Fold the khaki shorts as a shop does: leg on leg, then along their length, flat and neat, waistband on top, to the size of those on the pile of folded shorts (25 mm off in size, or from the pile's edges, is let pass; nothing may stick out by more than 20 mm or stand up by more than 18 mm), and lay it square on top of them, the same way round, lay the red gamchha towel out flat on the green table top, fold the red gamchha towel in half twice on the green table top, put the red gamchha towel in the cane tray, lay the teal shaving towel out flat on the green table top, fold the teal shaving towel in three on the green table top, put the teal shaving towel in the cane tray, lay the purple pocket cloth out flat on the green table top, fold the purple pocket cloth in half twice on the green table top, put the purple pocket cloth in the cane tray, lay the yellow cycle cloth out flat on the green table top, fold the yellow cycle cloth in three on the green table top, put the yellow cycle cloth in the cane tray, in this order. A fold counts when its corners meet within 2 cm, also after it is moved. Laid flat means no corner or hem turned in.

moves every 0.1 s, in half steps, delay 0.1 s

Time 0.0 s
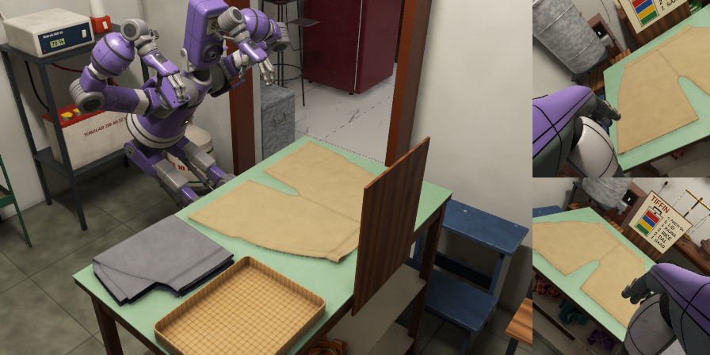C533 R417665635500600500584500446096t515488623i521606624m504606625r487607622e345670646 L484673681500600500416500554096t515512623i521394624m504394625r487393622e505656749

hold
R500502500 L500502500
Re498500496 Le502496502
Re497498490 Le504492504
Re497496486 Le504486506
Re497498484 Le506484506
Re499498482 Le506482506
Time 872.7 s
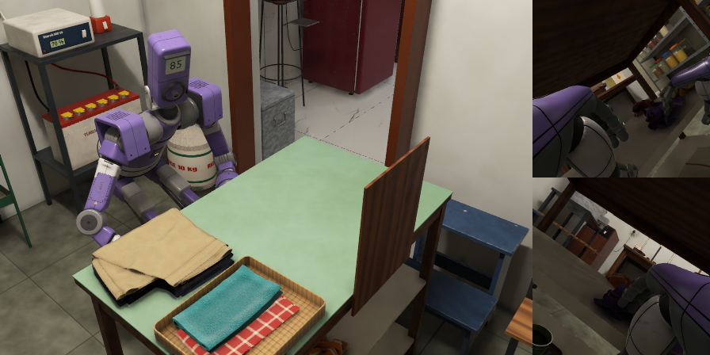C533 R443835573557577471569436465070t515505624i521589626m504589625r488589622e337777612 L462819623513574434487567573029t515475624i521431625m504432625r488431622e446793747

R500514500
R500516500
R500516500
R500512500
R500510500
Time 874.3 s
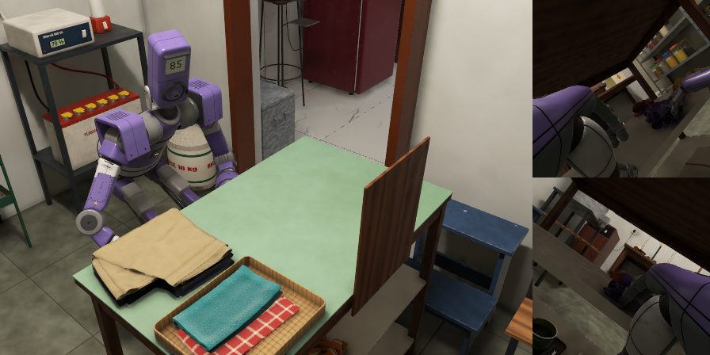C533 R439839575557577471568436465071t515504624i521590625m504590625r488589622e336777613 L462819623513574434487567573029t515475624i521431625m504432625r488431622e446793747

R488500507
R492502504
R496502502
Ri501497500
hold
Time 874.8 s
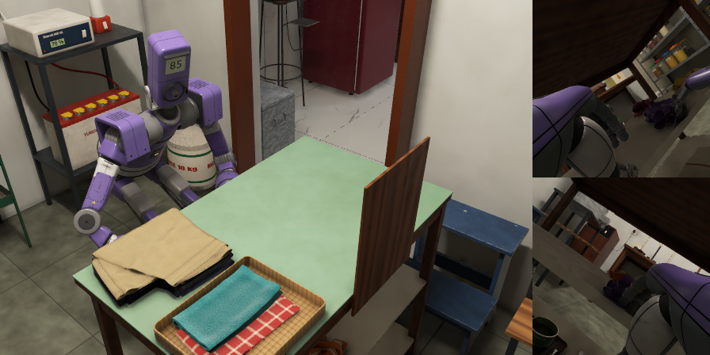C533 R437839576557577471568436465070t515504624i522590625m504590625r488589622e334776613 L462819623513574434487567573029t515475624i521431625m504432625r488431622e446793747

hold
R502502500500502498500t500506500i500494500m500494500r500495500
R502502502498504496500t500512500i499489500m500489500r500490500
R504502502498506496500t500512500i499487500m500492500r500489500
R504502502498508498500t500511500i499487500m500502500r500488500
R502504500498508498500t500510500i500501500r500488500
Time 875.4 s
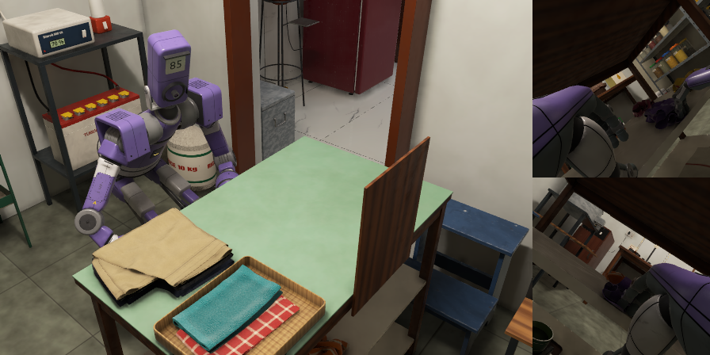C533 R438839576558574467565433463052t515516624i521583625m504584626r488578622e335778615 L462819624513574434487567573029t515475624i521431625m504432625r488431622e446793747

R502504500498508498500t500509500i500502500r500500499
R504504500498508496500t500509500r500501499
R506502500498508496500t500500499i500496500m500498500r500502499
R506498500498508496500t500502499i500492500m500495500r500499500
R504498500498508496500t500502499i500492500
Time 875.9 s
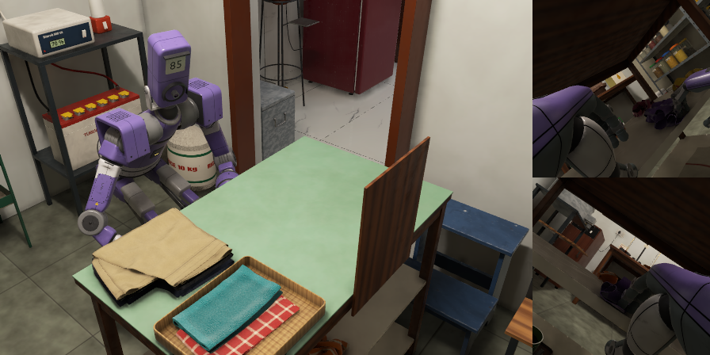C533 R439839576558572462560430461044t515525624i521582625m504586626r488579622e336781618 L462819623513574434487567573029t515475624i521431625m504432625r488431622e446793747

R504498500498508496500t501504499i500494499m500496499
R504498500496508496500t500497501i500498500m500498500r500498500
R504498500498508496500t500499501i500494500m500493500r500493500
R506498500498508496500i500489500m500488500r500488500
R506496498498508496500t500502500i500488500m500488500r500489500
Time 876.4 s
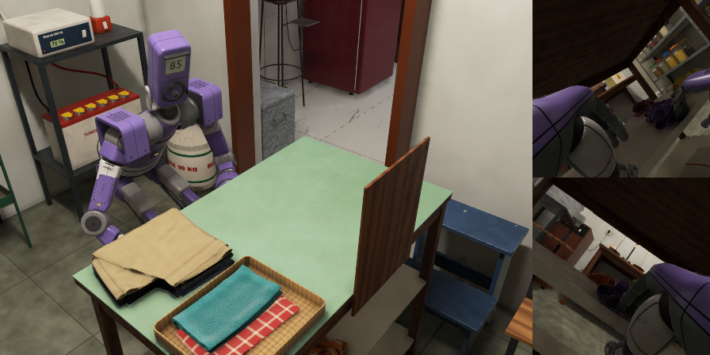C533 R440838576558569456555427459036t515525624i521575626m504577625r488571622e338783621 L462819623513574434487567573029t515475624i521431625m504432625r488431622e446793747

R504498500498508496500t500503500i500489500m500488500r500495500
R504500500498508496500i500494500m500495500r500501500
R504502500496506496500t500503500i500498499m500499500
R504500500498506496500t500506499i500493498m500497499r500499500
R506498498498506498500i500493498m500497499r500498500
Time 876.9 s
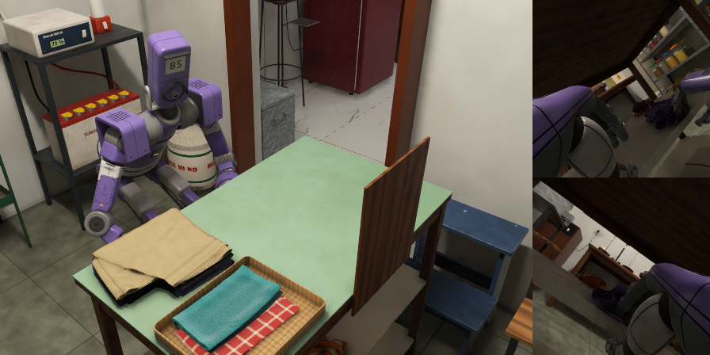C533 R441837576558565450549424457024t515530624i521568625m504568625r488568622e340786624 L462819623513574434487567573029t515475624i521431625m504432625r488431622e446793747

R504496498t500505499i499493499
Rt500504498i499494499m500498499r500498499
Rt500496501i500500501m500499501r500499500
Rt500502500i500498500m500499500r500495500
Rt501506499i500496499m500498500r500496500
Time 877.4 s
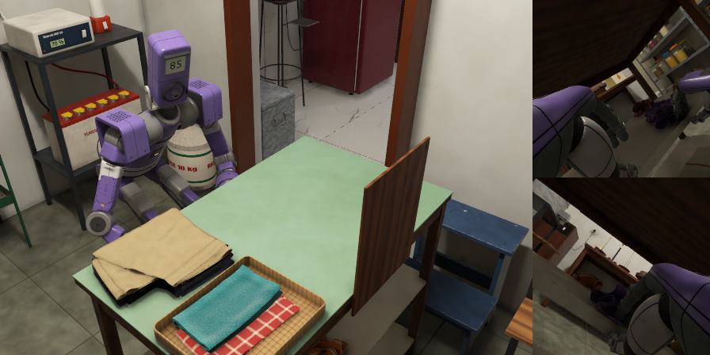C533 R442836575557564449548424457018t515532624i521565625m504565625r488565622e340786625 L462819623513574434487567573029t515475624i521431625m504432625r488431622e446793747

R500498500502500500500t500503499i500499499m500502499r500501500
R500494500502500502500t500489501i500507500m500508500r500510500
R500490500504500504500t499480502i500513501m500513501r500514500
R500486500504500504500t499481502i500513501
R498488500504500506500r500507500
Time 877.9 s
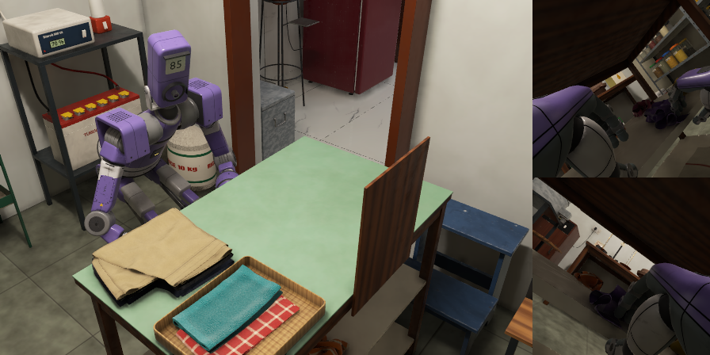C533 R442834575556567451549426455039t515521624i521575626m504575625r488574622e339786625 L462819623513574434487567573029t515475624i521431625m504432625r488431622e446793747

R498492500504500506500
R498496500504500504500
R496498502504500504500
R494500502
R494502500500500502500
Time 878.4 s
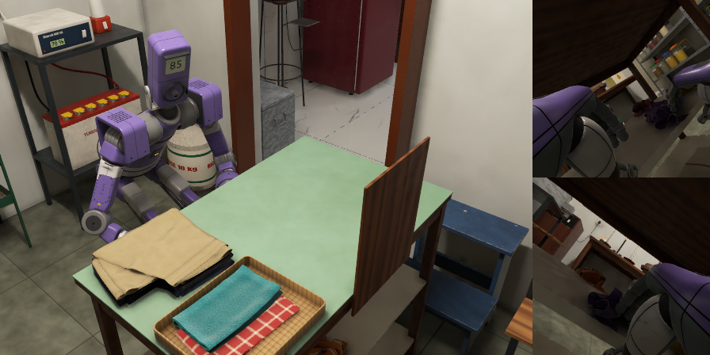C533 R441834576553571453552429452046t515516625i521578626m504577625r488577622e336785625 L462819623513574434487567573029t515475624i521431625m504432625r488431622e446793747

R496502498
hold
hold
hold
R504500496
R506500494
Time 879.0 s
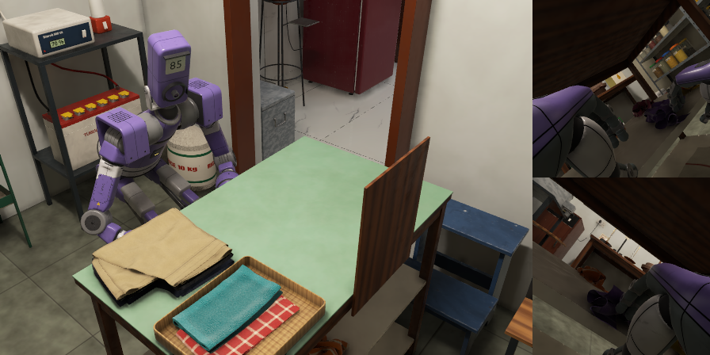C533 R440834575553571453553429453046t515516625i521578626m504577625r488577622e336785625 L462819623513574434487567573029t515475624i521431625m504432625r488431622e446793747

R510502491
R510504491
R510504491
R508506494
R506510496
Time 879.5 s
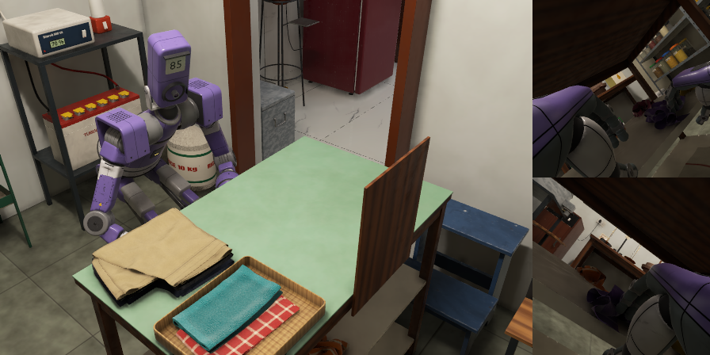C533 R443835573553571453553429453046t515516625i521578626m504577625r488577622e339786624 L462819623513574434487567573029t515475624i521431625m504432625r488431622e446793747

R504514498
R502516498
R500516498
R500512500
R500510500
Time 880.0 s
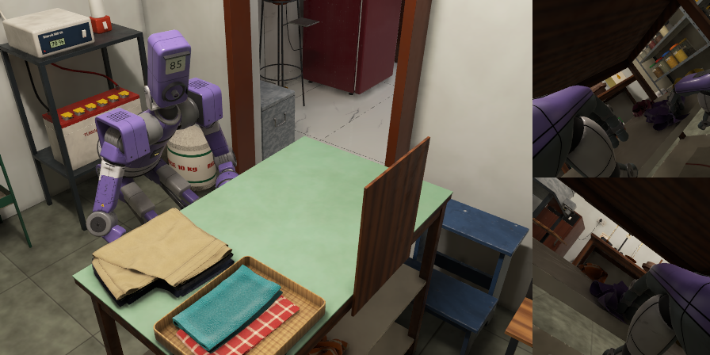C533 R443838573553571453553429453047t515516625i521578626m504577625r488577622e341786624 L462819623513574434487567573029t515475624i521431625m504432625r488431622e446793747

Ri500499500
R500506500
Ri500497500
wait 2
R498506502i500496499
R496506504
R492506506m500498499
R488504509i500495499
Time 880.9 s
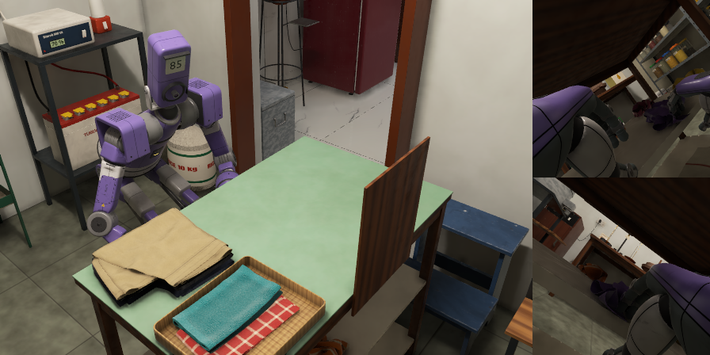C533 R443838573553570453552429453048t515516625i521579625m504579626r488577622e341786624 L462819623513574434487567573029t515475624i521431625m504432625r488431622e446793747

R488504509
R488504509i500495500
R488506509i500495500m500498500
R488506509
R490506507
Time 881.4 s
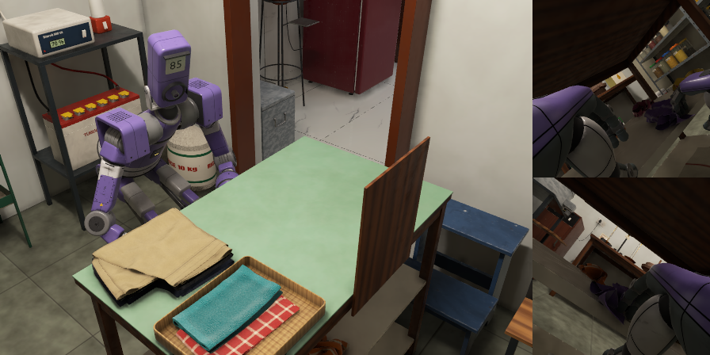C533 R440838575553570453552429453048t515516625i521579625m504578625r488577622e339786625 L462819624513574434487567573029t515475624i521431625m504432625r488431622e446793747

R492506506i500494500m500497500
R494506504
hold
Ri500493500
hold
Rt500503500i500496500m500498500r500497500
R498504500t500506500i500499500m500499500r500495500
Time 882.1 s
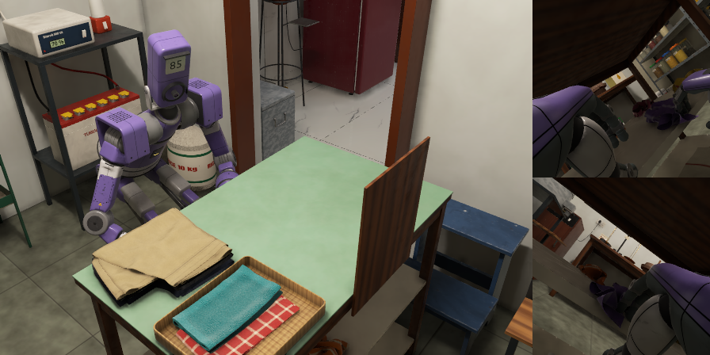C533 R439838576553570452552429453047t515516625i521578626m504577626r488577622e338786625 L462819624513574434487567573029t515475624i521431625m504432625r488431622e446793747

R500502500m500500499r500495500
R502502498t500505500m500500499r500495500
R504500498t500505500r500495500
R504498498t500505500m500501501r500499500
R502498498t500505500r500501500
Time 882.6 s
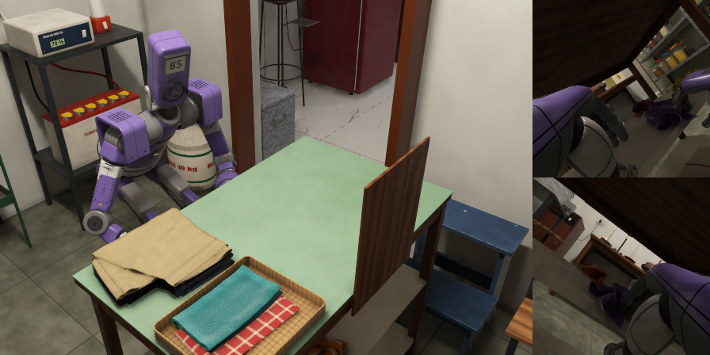C533 R440838576553571453553429453038t515524625i521578626m504578625r487571622e338786625 L462819623513574434487567573029t515475624i521431625m504432625r488431622e446793747

R502496498t500505499i500500499
R504494496t500505500
R504494496t500505500
R502494496
R502494498t500504500
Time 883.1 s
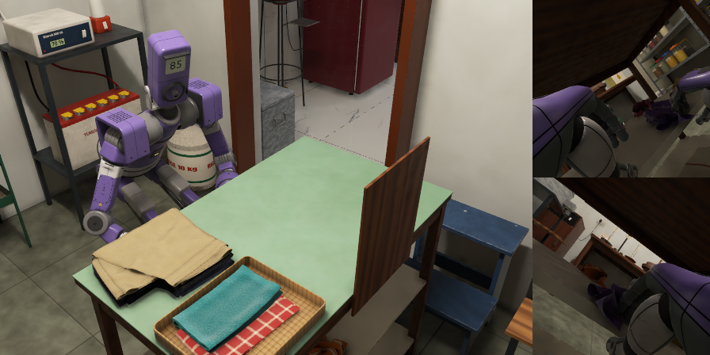C533 R441837575553571453553429453032t515531625i521578625m504578626r487573622e338786625 L462819623513574434487567573029t515475624i521431625m504432625r488431622e446793747

R502494498t500504500
R502496500t500504500
R500494500t500504500
Rt500504500
R498494502t500504500
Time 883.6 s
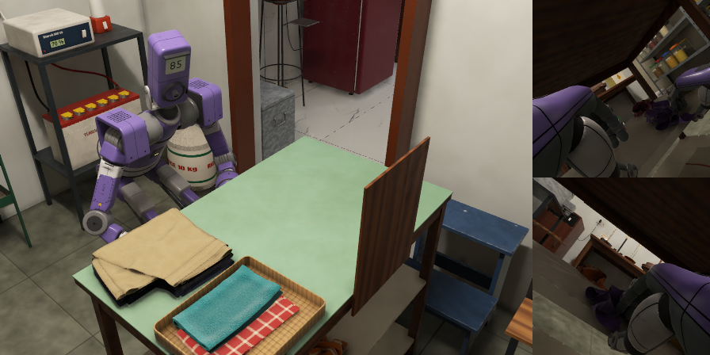C533 R441835575553571453553429453026t515537625i521578625m504578626r487573622e338785625 L462819623513574434487567573029t515475624i521431625m504432625r488431622e446793747

R498496502t500504500
R496496502t500504500
R496496502t500505500
R496494502t500506500
R498494502
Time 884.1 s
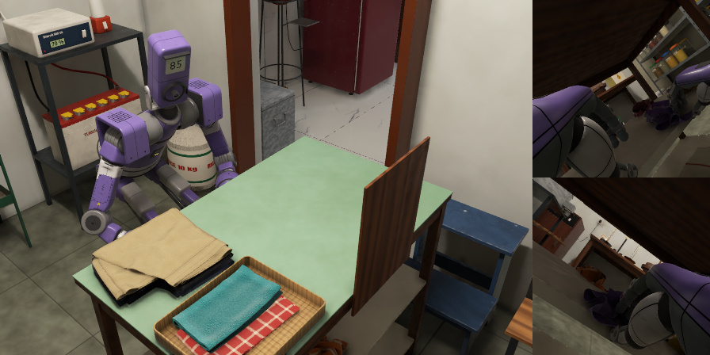C533 R440834575553571453553429453020t515543625i521578625m504578626r487573622e336785625 L462819623513574434487567573029t515475624i521431625m504432625r488431622e446793747

R498496502t500504499
Rt500507497i499495500m500495499r500499500
Rt502519492i499487499m500491498r500497499
Rt500500501i500496501m500495500r500495500
Rt499494502i500497500m500496500r500495500
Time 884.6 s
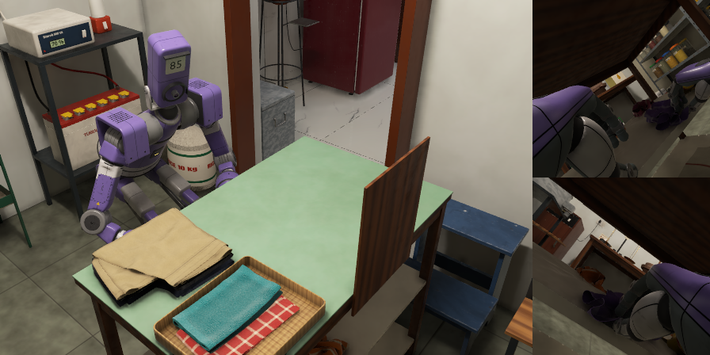C533 R440833576553571453553429453000t516557621i521570625m504571624r487570621e336785625 L462819623513574434487567573029t515475624i521431625m504432625r488431622e446793747

Rt499491504i500497501m500497501r500496500
Ri500495500m500495500r500495500
R498498502i500495500m500495500r500495500 L500500502
R494496504i500494500m500495500r500495500 L498498504
R490492509i500494500m500495500r500495500 L496496508
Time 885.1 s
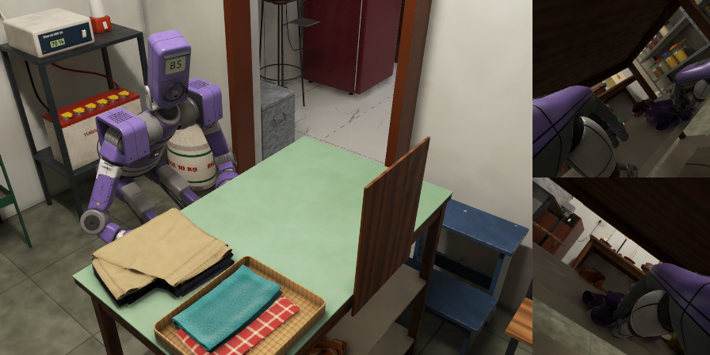C533 R439833576553571453553429453003t515547625i521565626m504566625r487563622e335785625 L462819624513574434487567573029t515475624i521431625m504432625r488431622e446793747

R485488513i500495500m500495500r500495500 L495494514
R481484517i500494500m500495500r500495500 L493492520
R479484517i500494500m500495500r500495500 L491490523
R481482517i500494500m500495500r500495500 L489490523
R483480517i500493500m500495500r500495500 L487488523
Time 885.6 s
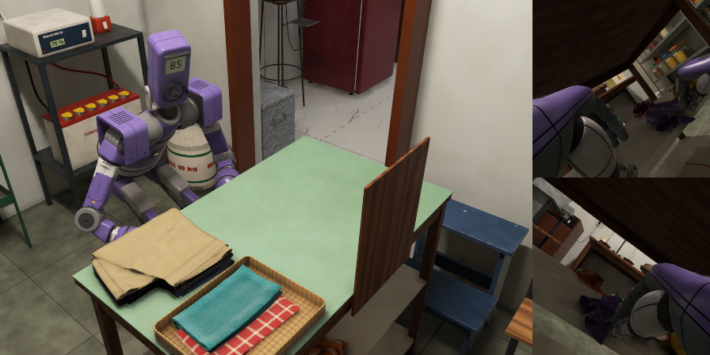C533 R435829580553571453553429453000t515546625i521557626m504558625r487555622e329782627 L460817629513574434487567573029t515475624i521431625m504432625r488431622e444792752

R483478517i500492499m500495500r500495500 L487486523
R483478517t500498500i500494499m500495500r500497500 L485488525
R485478515m500500499 L485488523
R489482513m500501500 L487490521
R492486508t501501499 L493492514
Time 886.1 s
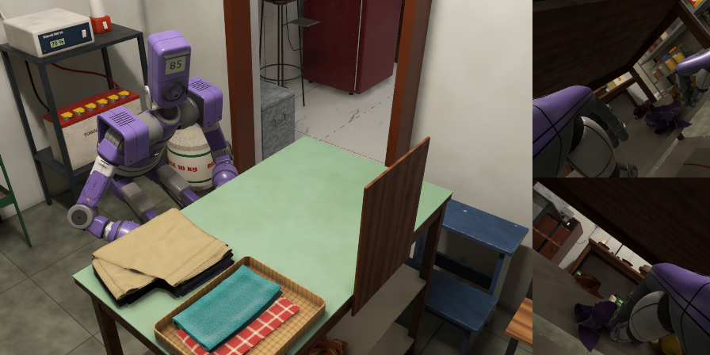C533 R431824584553571453553429453000t514542625i521553626m504554625r487551622e323779627 L456813635513574434487567573029t515475624i521431625m504432625r488431622e441791758

R496492504t501505498i500495498m500499500 L496496508
hold
Rt501506498
hold
R500502500r500501500
R502504498498498494500t501497500i500503500m500505500r500506501
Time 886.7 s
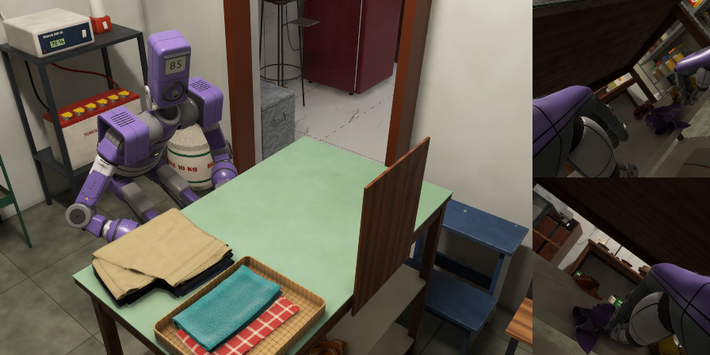C533 R430823585553571453553429453000t514543625i522552626m504554625r487551622e322779627 L456813636513574434487567573029t515475624i521431625m504432625r488431622e441791759

R502510498493494490500t501486500i500512500m500513500r500514501
R502516496489490485500t501480500i500518500r500517500
R502522496487488481500t500481500i499516500m500514500
R504524496485488481500i499511499r500509499
R506526498487488483500r500506500
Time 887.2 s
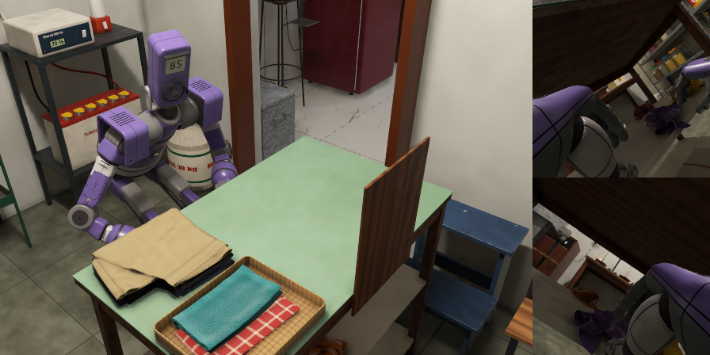C533 R431827584565558451546419464032t515523625i521570626m504570625r487569622e326780626 L456813636513574434487567573029t515475624i521431625m504432625r488431622e441791759

R506530498489490485500i500502500r500504500
R506532498491492488500
R506532496493494490500
R508528496493494490500
R510522495496494492500
